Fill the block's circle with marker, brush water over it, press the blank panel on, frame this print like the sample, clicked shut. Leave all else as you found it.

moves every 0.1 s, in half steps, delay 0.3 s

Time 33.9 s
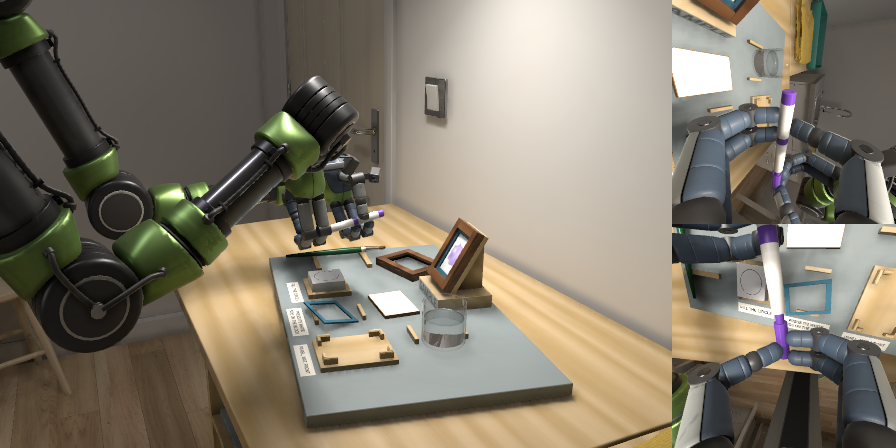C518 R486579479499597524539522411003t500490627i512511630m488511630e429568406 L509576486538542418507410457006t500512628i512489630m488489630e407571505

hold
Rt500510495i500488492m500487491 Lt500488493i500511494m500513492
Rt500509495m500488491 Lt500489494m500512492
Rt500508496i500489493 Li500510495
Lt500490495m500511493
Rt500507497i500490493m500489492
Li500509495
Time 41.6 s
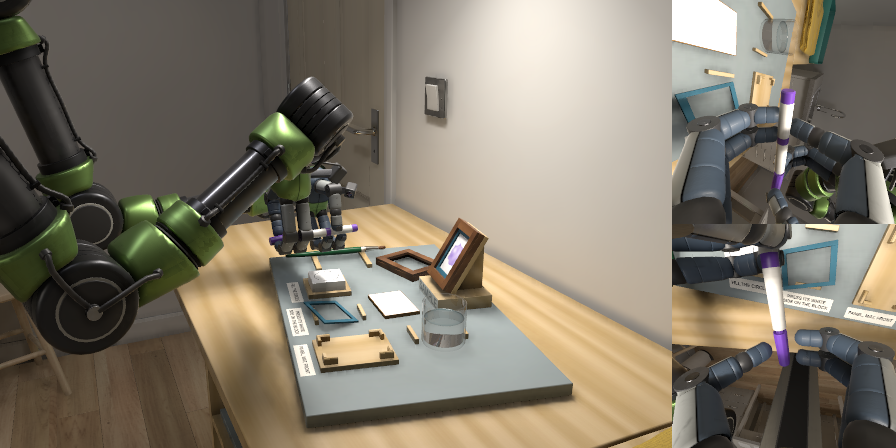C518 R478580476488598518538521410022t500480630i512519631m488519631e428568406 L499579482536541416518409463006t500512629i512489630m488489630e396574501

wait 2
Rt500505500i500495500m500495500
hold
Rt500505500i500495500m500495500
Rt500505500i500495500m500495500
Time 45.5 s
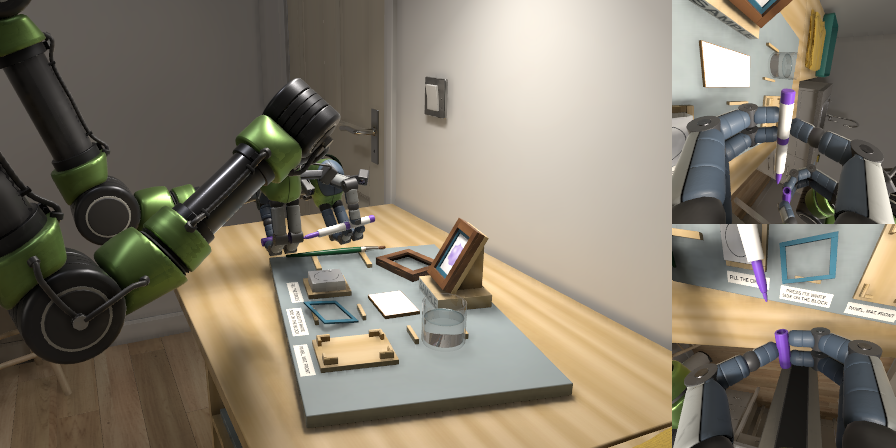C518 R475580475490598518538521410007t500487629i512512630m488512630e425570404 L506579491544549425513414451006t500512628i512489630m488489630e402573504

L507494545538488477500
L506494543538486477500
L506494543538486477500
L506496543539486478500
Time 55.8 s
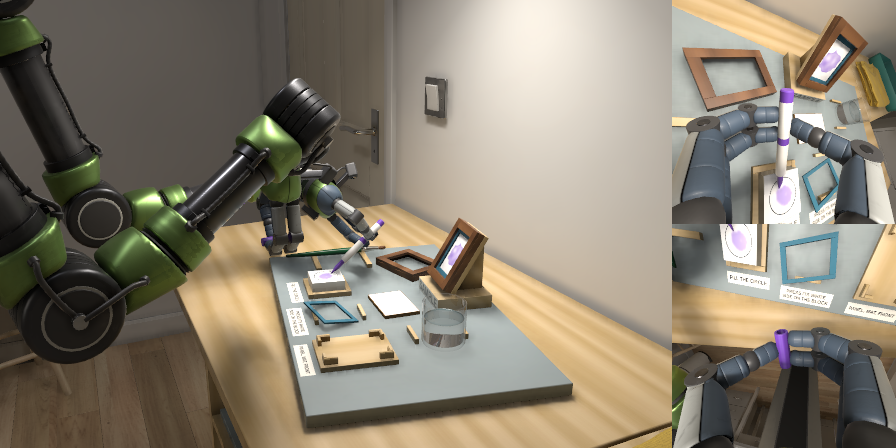C518 R475580475490598518538521410007t500487629i512511630m488512630e425570404 L515592513574560468502451413006t500512628i512489630m488489630e398574504

L468498483
L465500500
L469500514
L478500525
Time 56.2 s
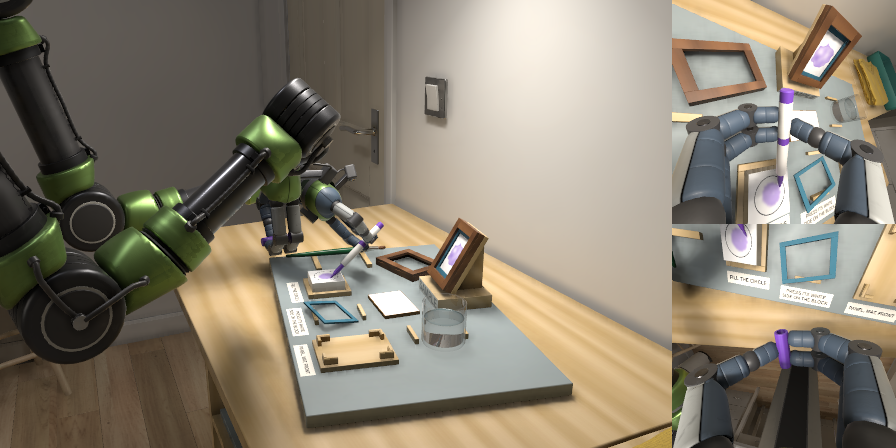C518 R475580475490598518538521410007t500487629i512511630m488512630e425570404 L513592509574560468502451413006t500512628i512489630m488489630e396574502

L491500533
L506500532
L521498528
L531498515
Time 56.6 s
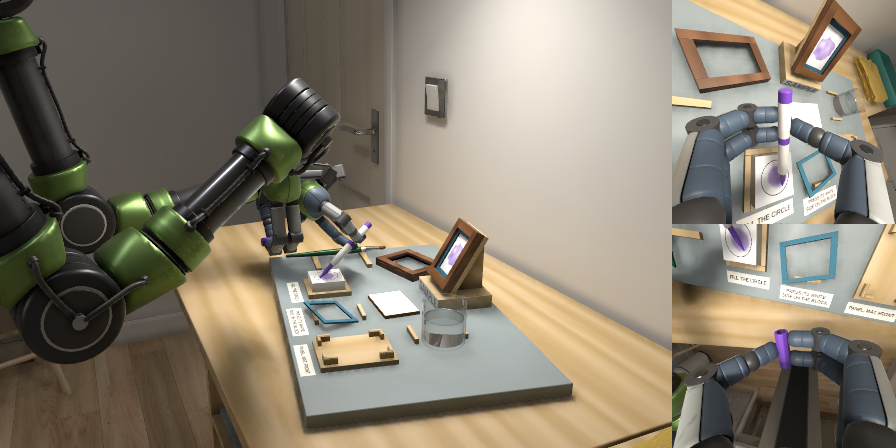C518 R475580475490598518538521410007t500487629i512511630m488512630e425570404 L508592511574560468502451413006t500512628i512488630m488490630e392575501

L536498502
L531498486
L524498476
L512498468
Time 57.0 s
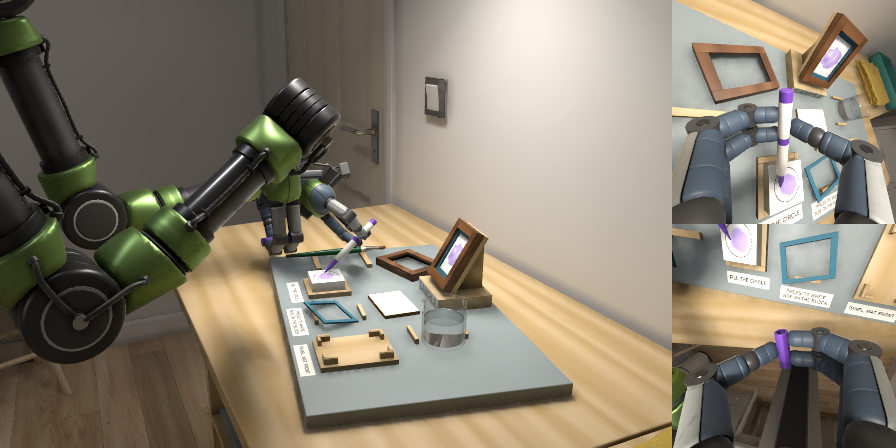C518 R475580475490598518538521410007t500487629i512511630m488512630e425570404 L512592515574559468502451413006t500512628i512489630m488490630e396574504

L500498465
L488498468
L478498470
L471498480
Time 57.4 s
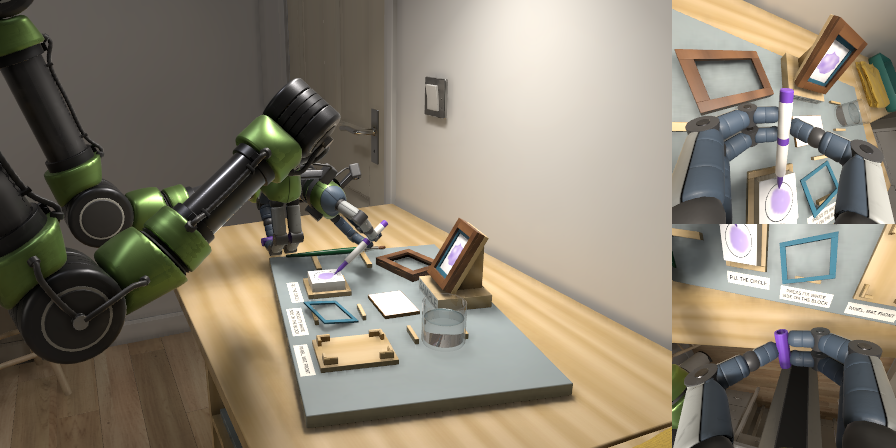C518 R475580475490598518538521410007t500487629i512511630m488512630e425570404 L516592512574560468502451413006t500512628i512489630m488489630e399573504

L466500489
L466500502
L470500511
L479498512
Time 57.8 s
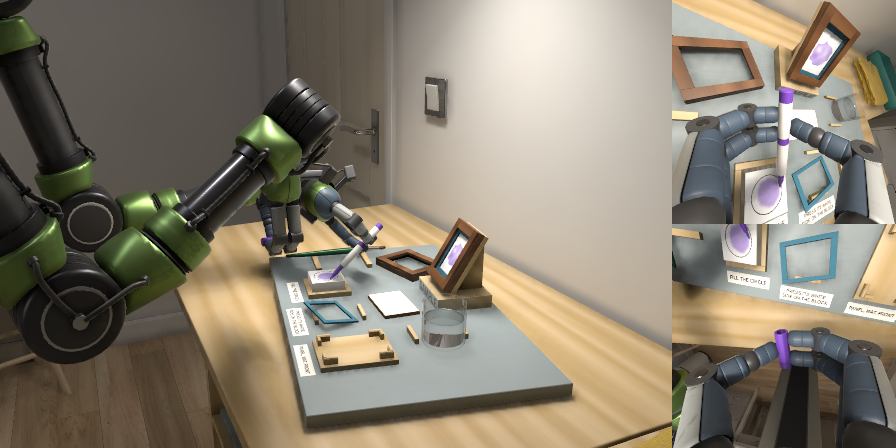C518 R475580475490598518538521410007t500487629i512511630m488512630e425570404 L513592508574560468502451413006t500512628i512489630m488489630e395575501

L487498506
hold
hold
hold
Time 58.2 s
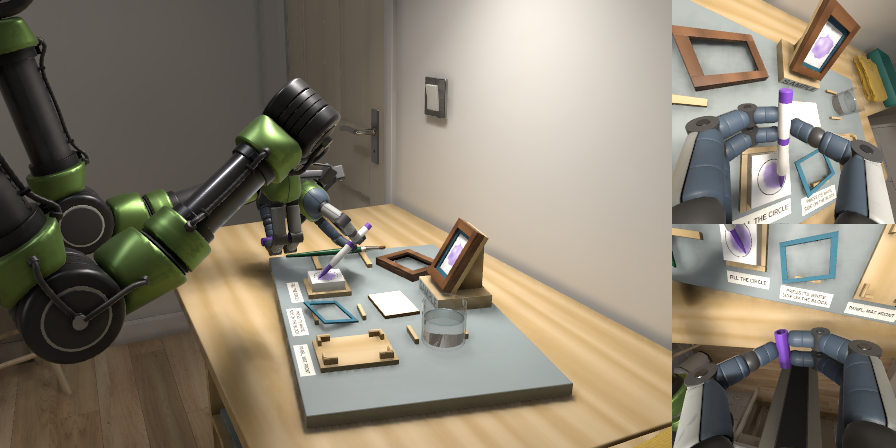C518 R475580475490598518538521410007t500487629i512511630m488512630e425570404 L508592509574559468502451413006t500512628i512488630m488490630e392575500

L496500511
L495500522
L500500530
L510498533
L521498528
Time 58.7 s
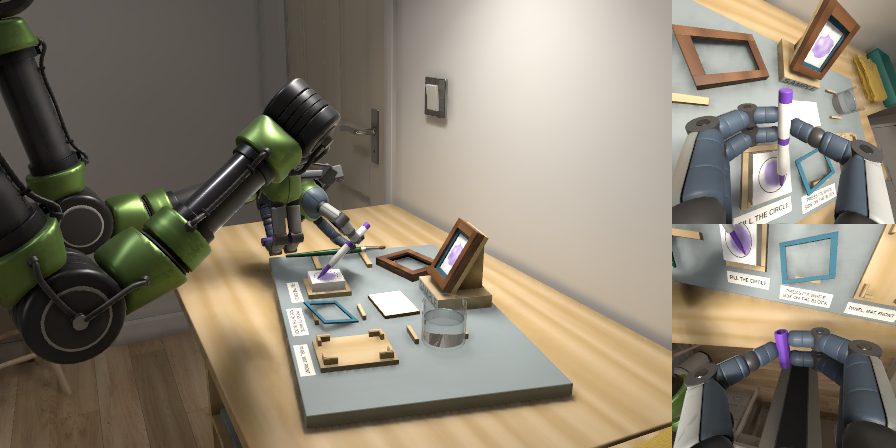C518 R475580475490598518538521410007t500487629i512511630m488512630e425570404 L508592510574560468502451413006t500512628i512488630m488490630e391575500

L529498520
L533498505
L534498493
L529498481
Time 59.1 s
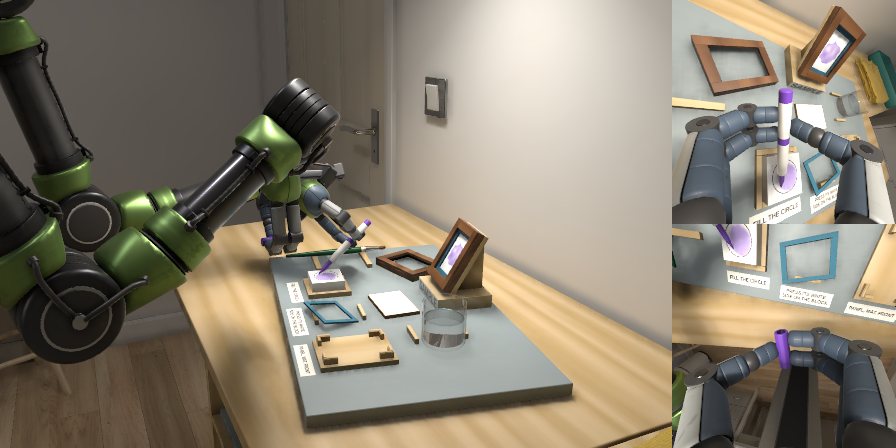C518 R475580475490598518538521410007t500487629i512511630m488512630e425570404 L509592515574559468502450413006t500512628i512488630m488490630e394575503

L523498472
L512498464
L503498462t500491496m500508496
L488498464
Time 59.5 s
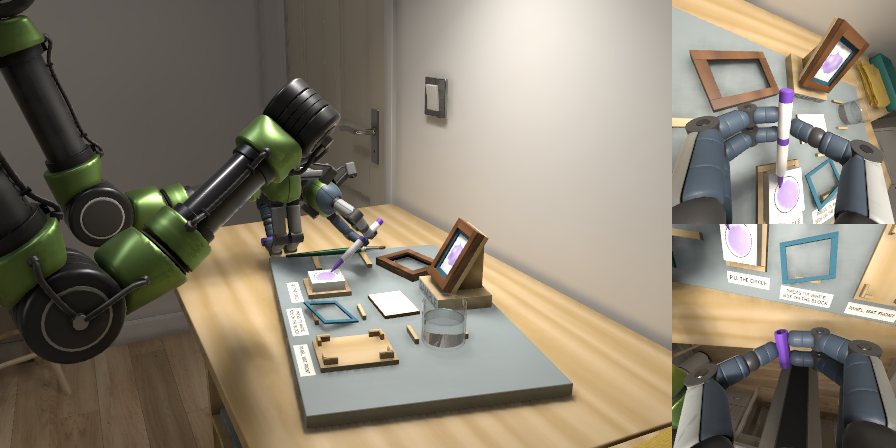C518 R475580475490598518538521410007t500487629i512511630m488512630e425570404 L515592515574560468502451413006t500512628i512489630m488489630e398573505

L476500467
L465498476
L461498487
L460498503
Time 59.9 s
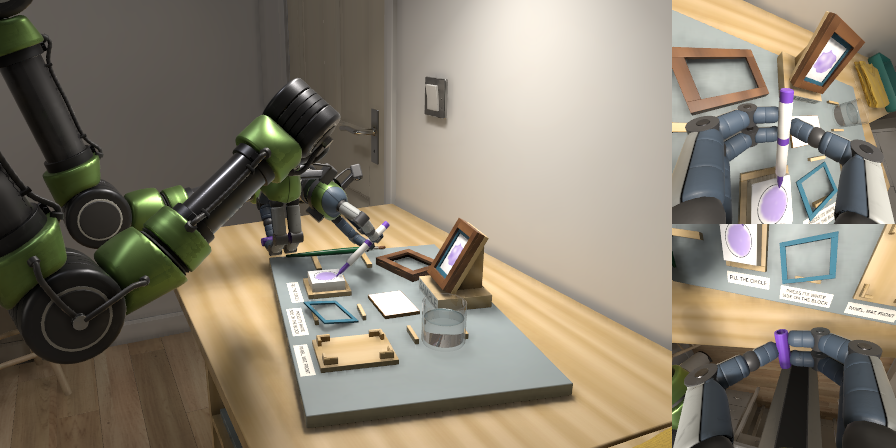C518 R475580475490598518538521410007t500487629i512511630m488512630e425570404 L516592510574560468502451413006t500512628i512489630m488489630e398574503

L463500516
L473500527
L482500534
L497498538
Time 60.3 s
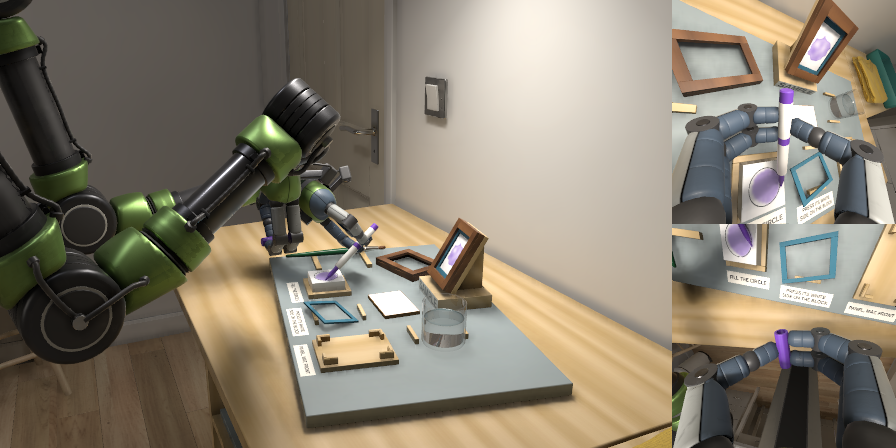C518 R475580475490598518538521410007t500487629i512511630m488512630e425570404 L510592507574560468502451413006t500512629i512489629m488490630e392575500

L508498538
L523498531t500490494
L531498521
L538498507
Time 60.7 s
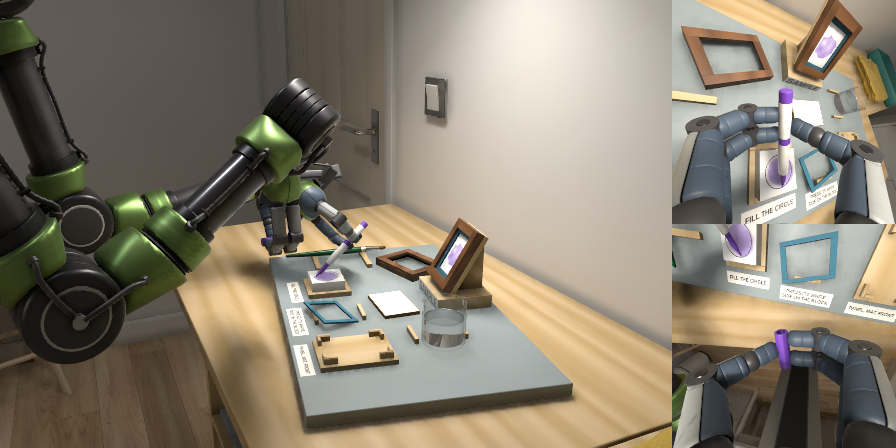C518 R475580475490598518538521410007t500487629i512511630m488512630e425570404 L507592512574559468502451413006t500513629i512489629m488490630e392575501

L539498494
L534498478
L527498466
L515498460
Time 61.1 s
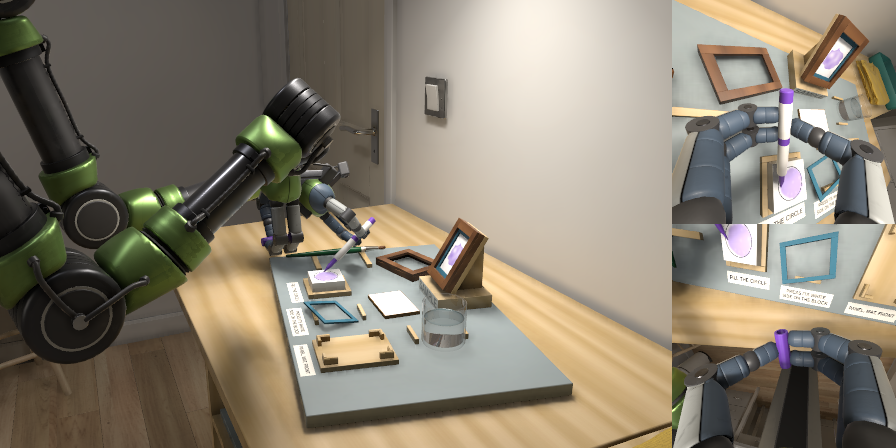C518 R475580475490598518538521410007t500487629i512511630m488512630e425570404 L512592517574559468502451413006t500512628i512489629m488490630e397574504

L501498458
L485498461
L473498464
L463500475
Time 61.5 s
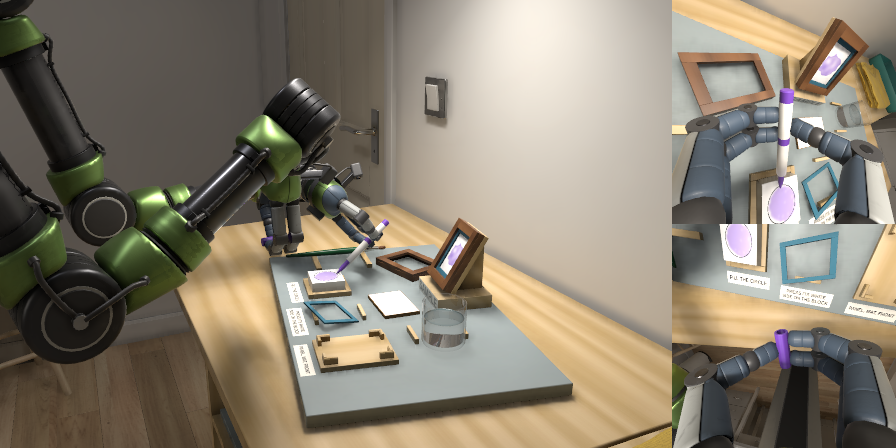C518 R475580475490598518538521410007t500487629i512511630m488512630e425570404 L517592513574560468502451413006t500512628i512489629m488490630e399573504

L459498488
L458500504
L463498515
L477494517i500511494
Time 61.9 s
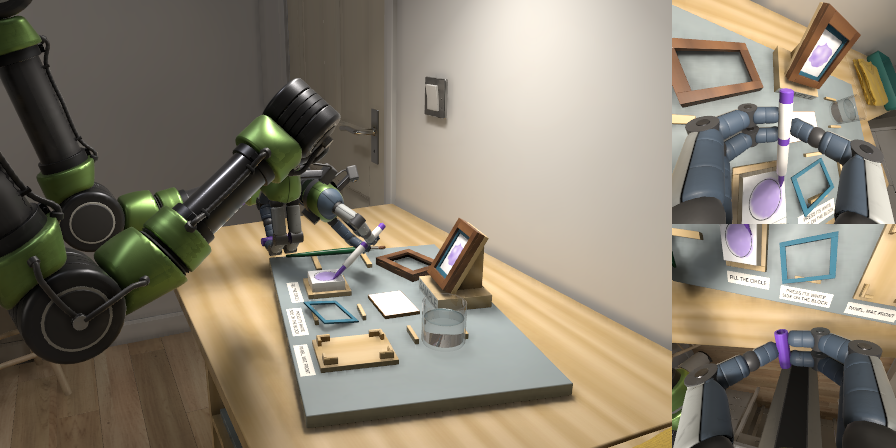C518 R475580475490598518538521410007t500487629i512511630m488512630e425570404 L514592507574560468502451413006t500512628i512489629m488490630e395575501

L492488512
L504478509
L512468508
L515462509
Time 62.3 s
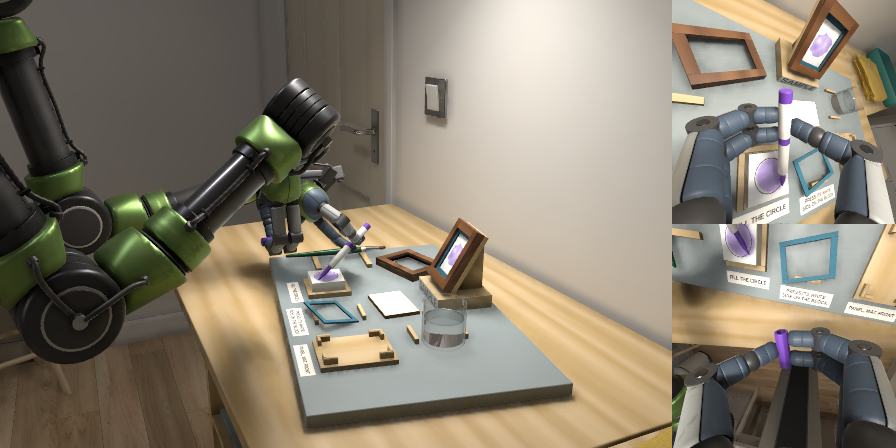C518 R475580475490598518538521410007t500487629i512511630m488512630e425570404 L508592508574559468502451413006t500512628i512489629m488490630e391575500

L515462509
L511470506
L508478503
hold
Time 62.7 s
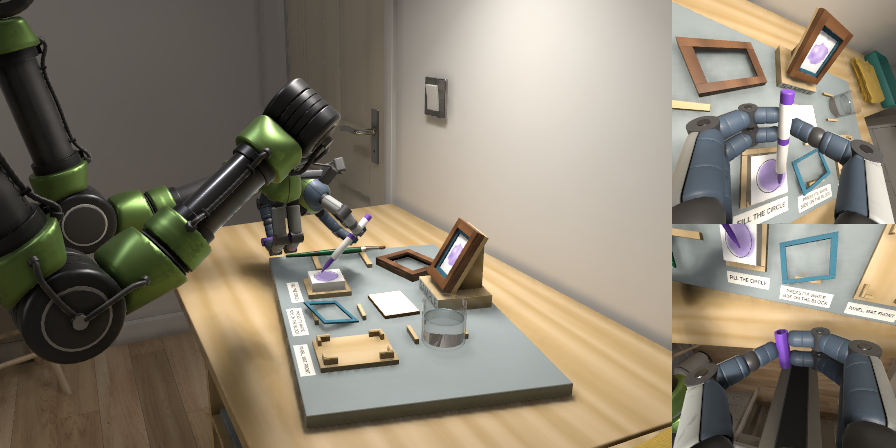C518 R475580475490598518538521410007t500487629i512511630m488512630e425570404 L509588510574559468502451413006t500512628i512489629m488490630e393575501

hold
hold
hold
Rt500507496m500496499 Li500510495m500508495
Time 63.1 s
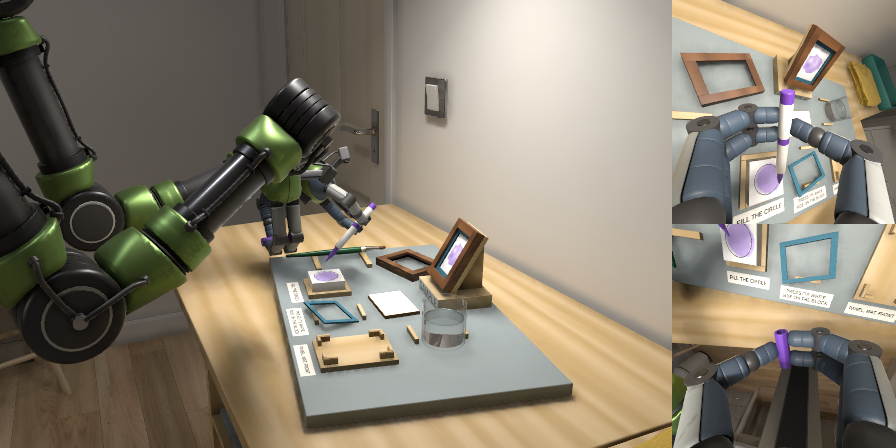C518 R475580475490598518538521410007t500487629i512511630m488512630e425570404 L511584511574559468502451413006t500512628i512489629m488490630e395574502

hold
hold
R499498498501500497500 L500494489494502505500
R499498498502500495500 L502490479486506508500
R502500499504500494500 L505484467475512513500
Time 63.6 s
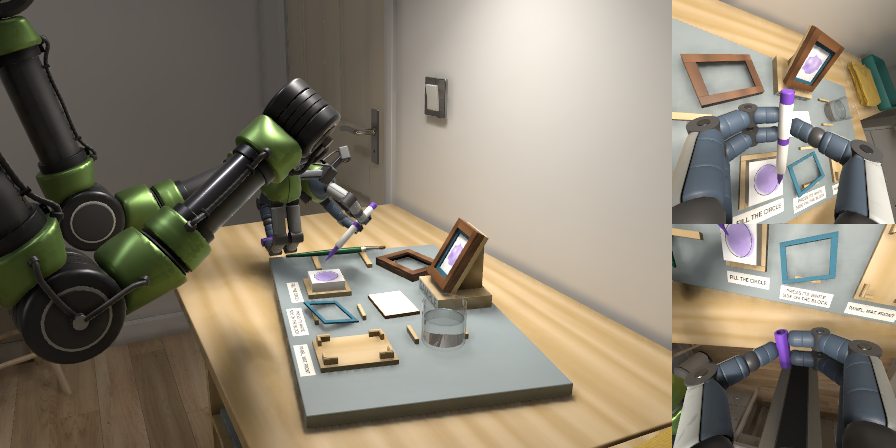C518 R475580475490598518538521410007t500487629i512511630m488512631e425570404 L511584511574559468502451413006t500512628i512489629m488490630e395574502

R502500499505502491500 L505480458470516516500
R504500500505502491500 L507478453464518518500
R504498500506502489500 L508478450462518519500
R507498501506502489500 L508478450462518519500
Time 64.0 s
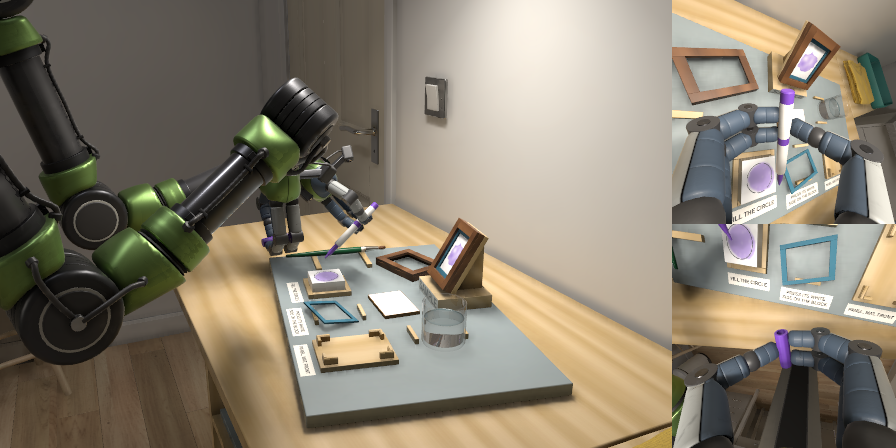C518 R475580475492598519539521410007t500487629i512511630m488512631e425570404 L511583509571560463502446416006t500512628i512489629m488490630e397574503

R507498501508502488500 L508478450462520519500
R510498502506502489500 L508478450462520519500
R512498503507502490500 L508478448462520519500
R515498504 L508480448462518519500
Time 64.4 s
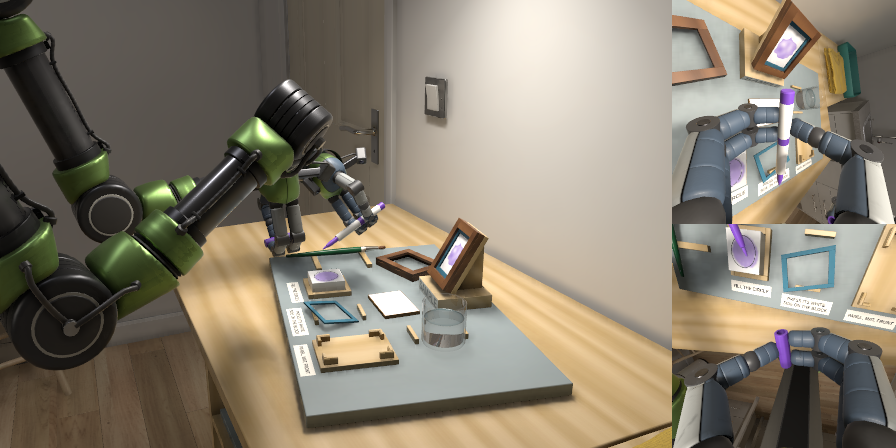C518 R476580475497597522539522410007t500487629i512511630m488512631e423571403 L513580501560557444501430429006t500512628i512489629m488490630e403572505

R515498504i500495498m500494497 L505482452464516518500
R515496504 L492488458473512514500
R512496503 L478492466482508508500
L477496478
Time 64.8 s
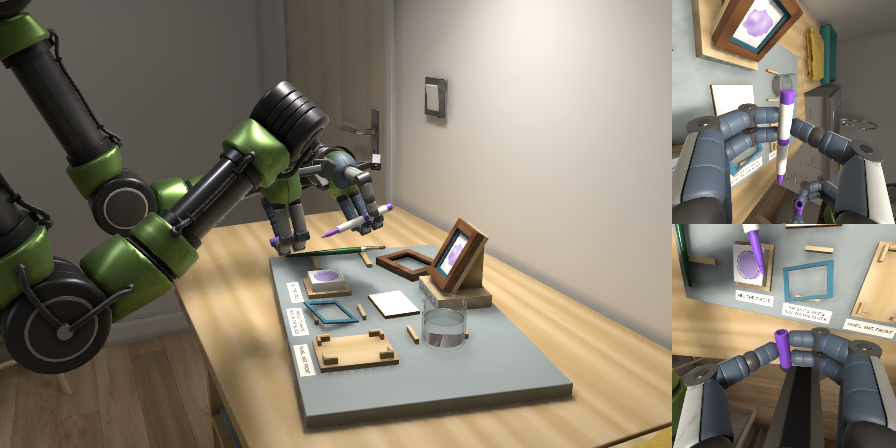C518 R479580476503597525539522411007t500487629i512511630m488512631e422571402 L514576492547549427502417445006t500512628i512489629m488490630e409570507

hold
hold
hold
hold
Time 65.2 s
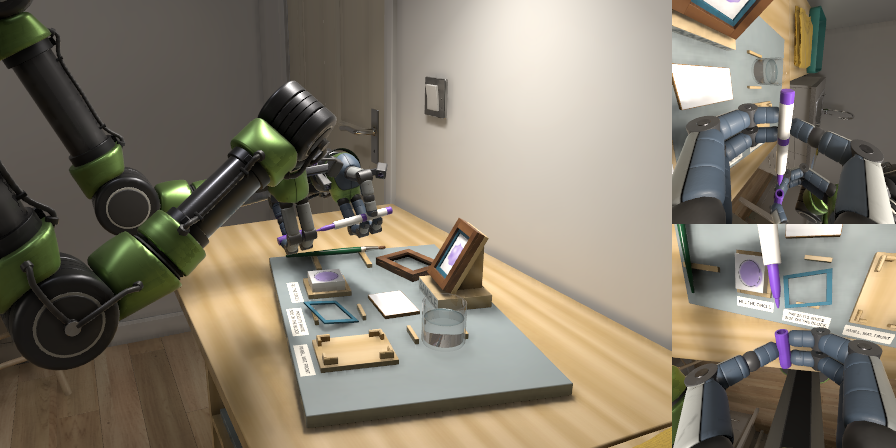C518 R481579477503597526539523411007t500487629i512512631m488512631e424570403 L512575486539542418505410456006t500512628i512489629m488490630e409570506

hold
hold
L497498499
hold
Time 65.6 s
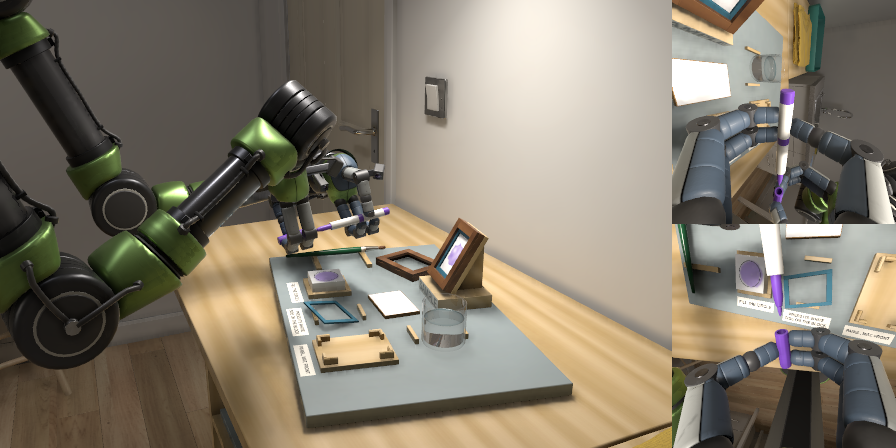C518 R481579477503597526539523411007t500487629i512512631m488512631e424570403 L511575486539542418505410456006t500512628i512489629m488490630e409570506

hold
R505498502498500501500t500510494i500491495m500491495 L491496495501502497500t500486492i500512494m500511494
R512496503497500503500t500515490i500487492m500487492 L484494494503502497500t500486491i500512493m500512493
R519496507 L478496490t500485491i500513493
R519496507t500515490 L476498491501500497500
R517496508 L478500490
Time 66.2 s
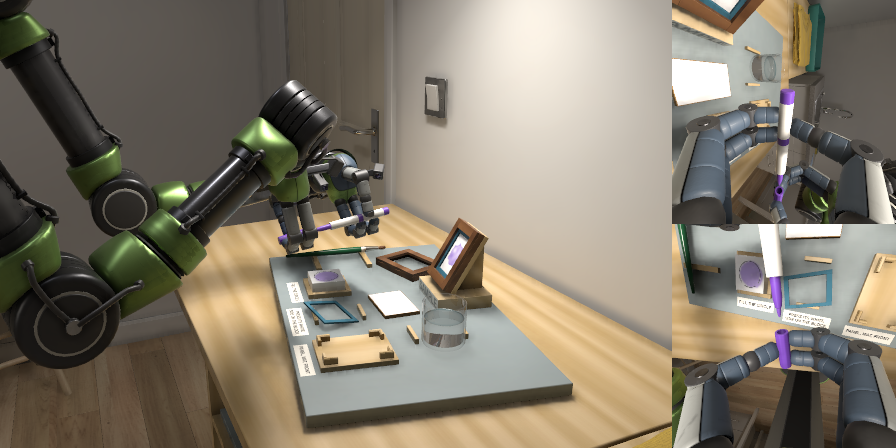C518 R481579477503597525539522411007t500488629i512511630m488512630e424570403 L511575486539542418504410456005t500512628i512489630m488490630e409570506

R516496506 L478500490
R513496505 L481500491
R512496503 L483502492
R511496504 L486502493
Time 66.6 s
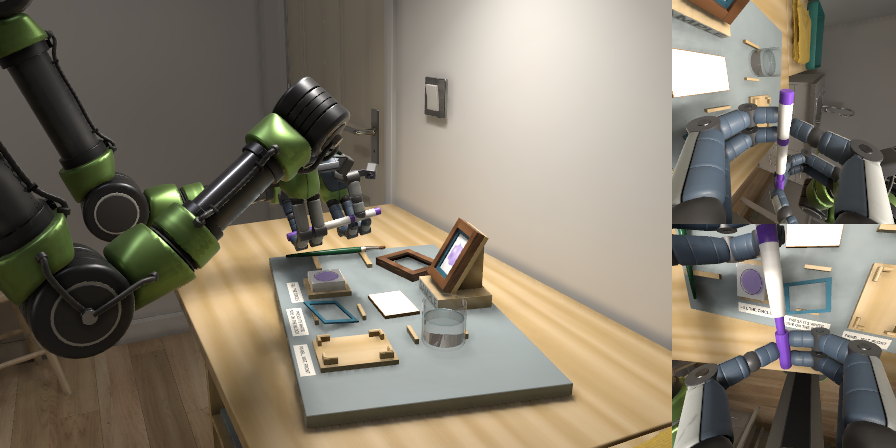C518 R485579479501597524539522410006t500488628i512511630m488512630e427569405 L508575485540542418503410455005t500512628i512489630m488490630e406571504

R512496503 L486502493
hold
hold
L491500495
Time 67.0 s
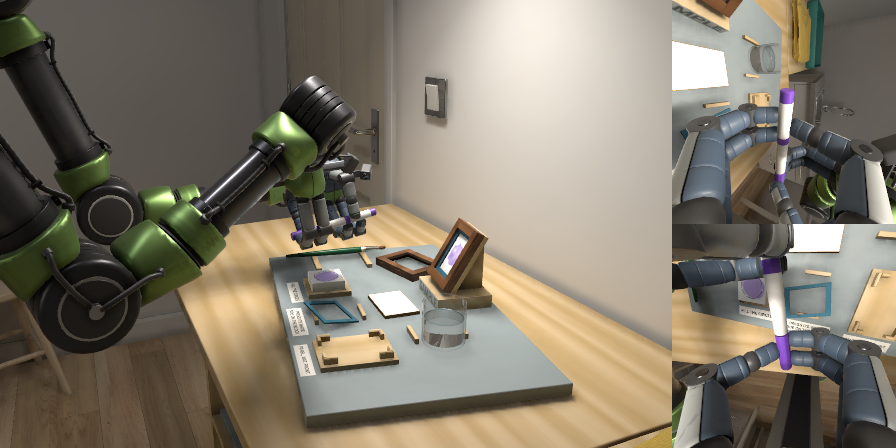C518 R486579479501597524539522411006t500488628i512511630m488512630e429568406 L506575484540542418503410456005t500512628i512489630m488489630e404572503

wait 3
R504496500
hold
hold
R502496499t500512493i500488493m500488493 L496500495t500488493i500512494m500511493
R499496498t500511494i500489494m500489494 L498500496t500489494i500510495m500510494
R497498497t500510495i500490494m500490494 L501500497t500490494
R494498496i500491495 L502498499t500491495i500509495m500509495
Rt500509495m500491495
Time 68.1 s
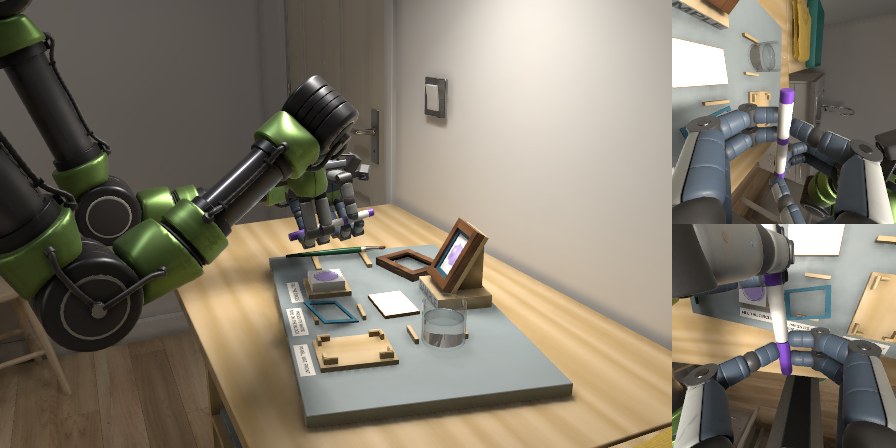C518 R487579480501597524539522411006t500488628i512511630m488512630e430568407 L505575484540542418503410456005t500512628i512489630m488489630e403572503

Rt500509495 Lt500492496i500509496
Rt500509496 Li500508496m500508496
R497500497i500492496m500492496
hold
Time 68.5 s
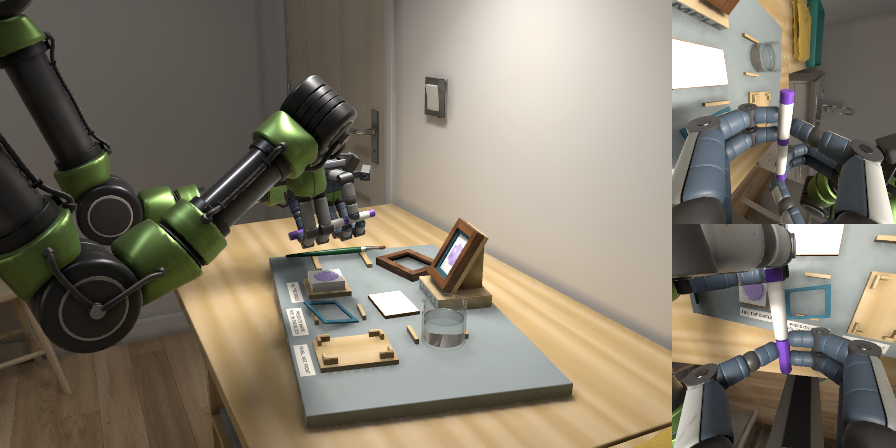C518 R487579480502597525539522410006t500488629i512511630m488511630e429568406 L506575484540542418503410456006t500512628i512489630m488489630e404572503

hold
Rt500509495
hold
hold
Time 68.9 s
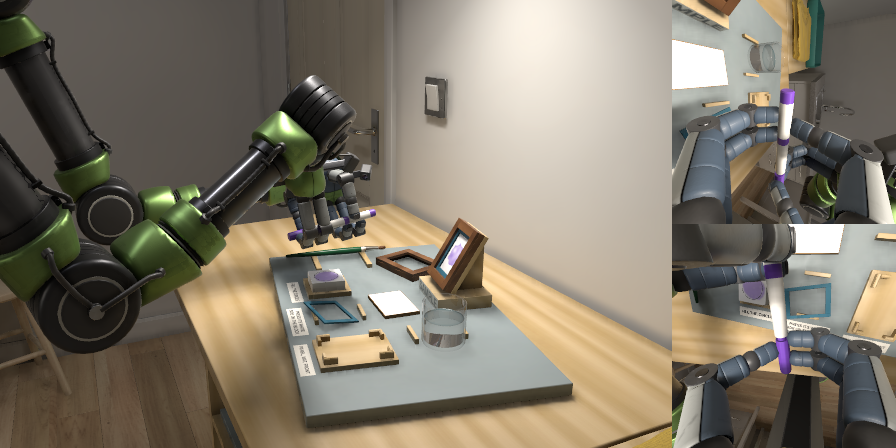C518 R486579479501597524539522410007t500487629i512511630m488511630e429568406 L506575484540542418503410456006t500512629i512489630m488489630e404572503

hold
hold
hold
R499498498
R500498500 L497500497
hold
hold
R499498498
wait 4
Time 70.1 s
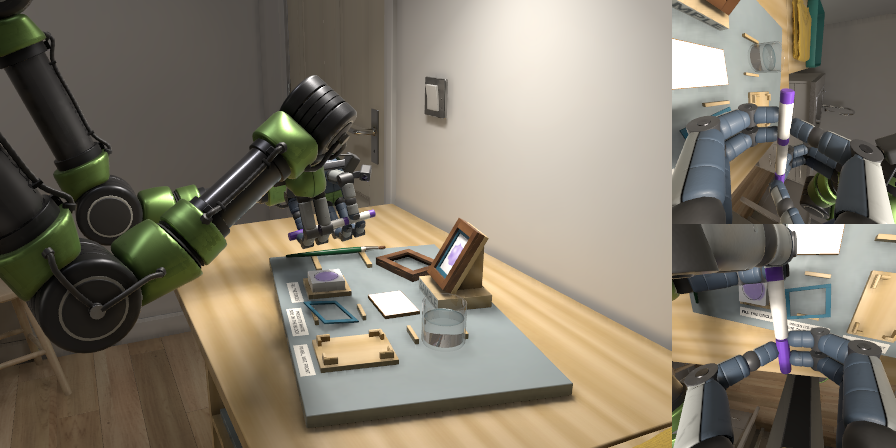C518 R487579480502597525539522410007t500487629i512511630m488511630e429568406 L506575484540542418503410456006t500512629i512489630m488489630e403572503

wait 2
Rt500505497i500496498m500496498
Rt500500499i500499500m500499500
Rt500498500i500501500m500501500
Rt500497500i500503500m500503500
Rt500497500i500504500m500504500
Rt500497500i500504500m500504500
Ri500503500
Ri500502500m500502500
hold
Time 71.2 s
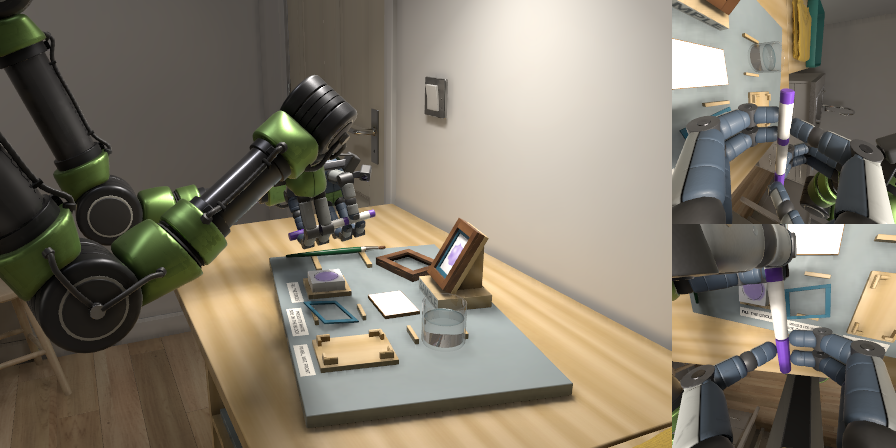C518 R487579479501597525539522410013t500484630i512514630m488514630e429568406 L506575484540542418503410456006t500512629i512489630m488489630e403572503

Ri500501500
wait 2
R493500494501500497500
R488502492502502495500
R488502492504502494500
hold
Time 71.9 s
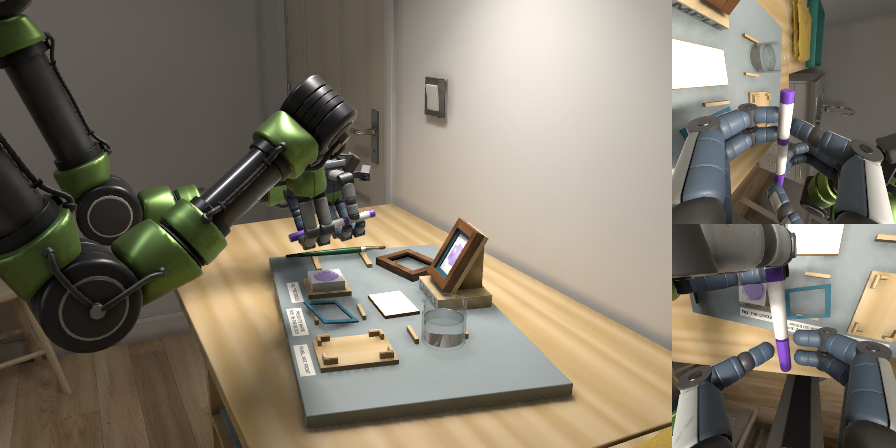C518 R487579479502597525539522410018t500482630i512517631m488517630e429568406 L506575484540542418503410456006t500512629i512489630m488489630e403572503

hold
hold
hold
Rt500505500i500495500m500495500
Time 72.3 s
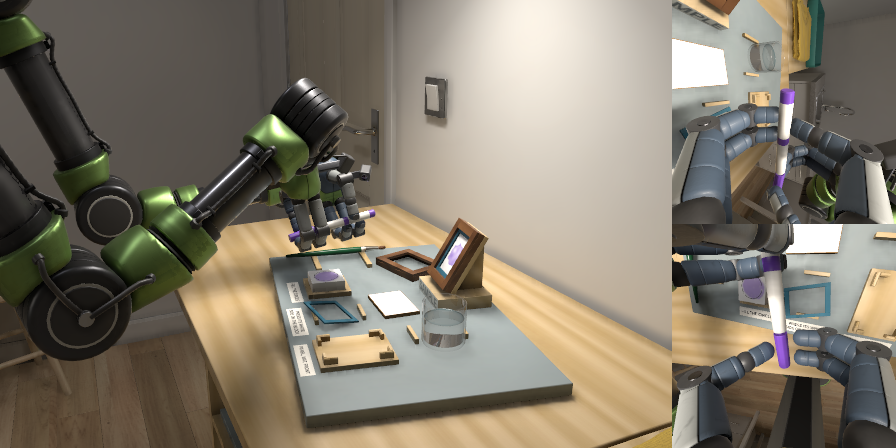C518 R485579479504596526539522411018t500482630i512517631m488517630e427569405 L506575484540542418503410456006t500512629i512489630m488489630e403572503

R497498497
Rt500505500i500495500
Rt500505500i500495500m500495500
Rt500500499i500495500m500501500
Rt500505497i500497498m500497498
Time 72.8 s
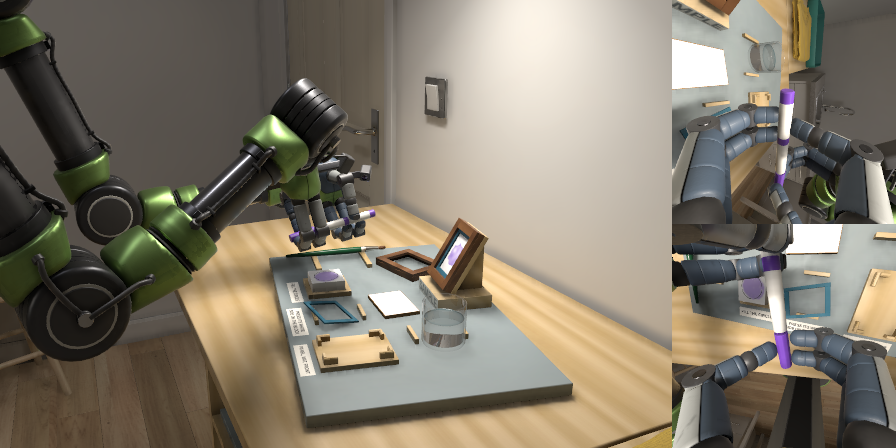C518 R485579479504596526539522411011t500486630i512514631m488513630e427569405 L506575484540542418503410456006t500512629i512489630m488489630e403572503

Rt500512491i500492495m500491495
Rt500519486i500488491m500486491
Rt500519486i500486491m500485491
Rm500485491
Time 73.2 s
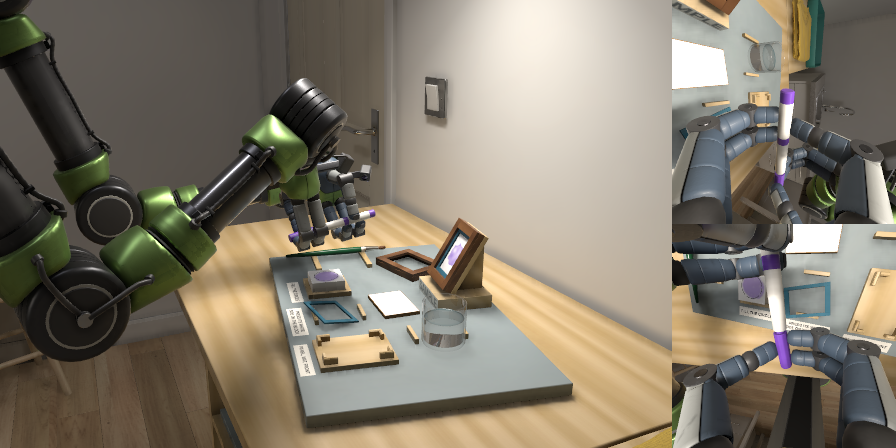C518 R485579479504596526539522411008t500487630i512511631m488513630e427569405 L506575484540542418503410456006t500512629i512489630m488489630e403572503

Rt500517489i500485491 L497498499
Rt500516489
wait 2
Lt500487492i500511494m500512492
Lt500483488i500515492m500515490
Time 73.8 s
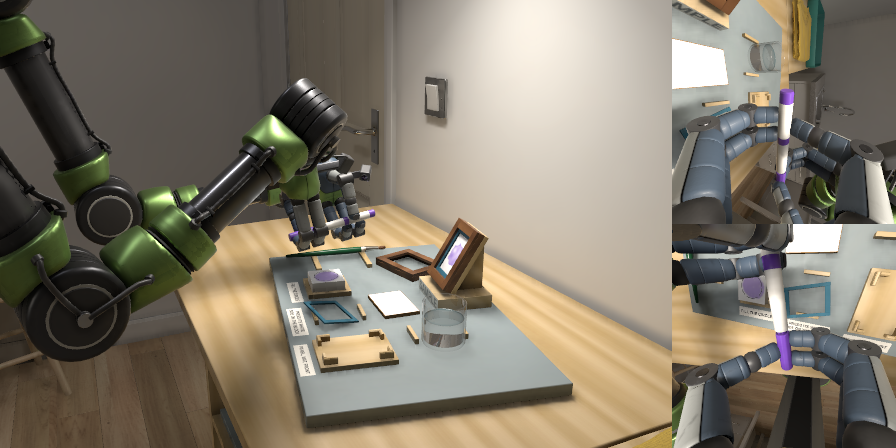C518 R485579479504596526539522411006t500489627i512511630m488512630e427569405 L506575484540542418503410456006t500512629i512489630m488489630e403572503

hold
Lt500483488i500515491m500515490
hold
hold
R502498499 L494498496
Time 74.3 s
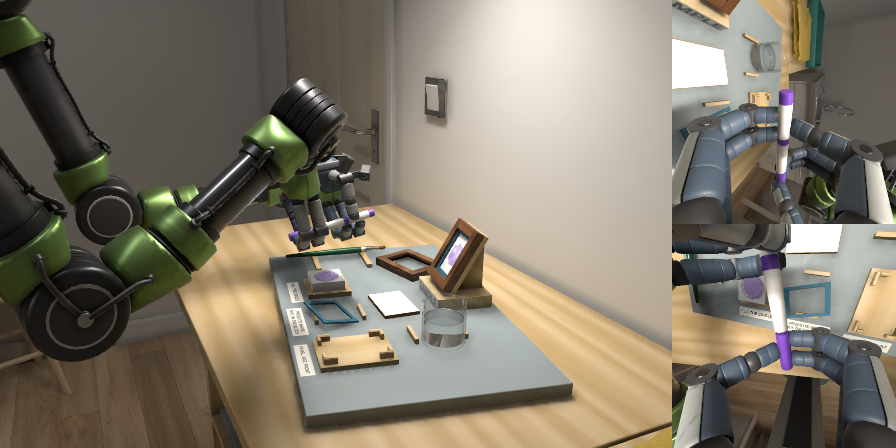C518 R485579479504596526539522411006t500489627i512511630m488512630e427569405 L506575484540542418503410456005t500511628i512489630m488490630e403572503

R507498501 L491500495
R511498504t500516490i500485490m500484491 L486500493
R512496503 L486500493
L483500492
L486502493
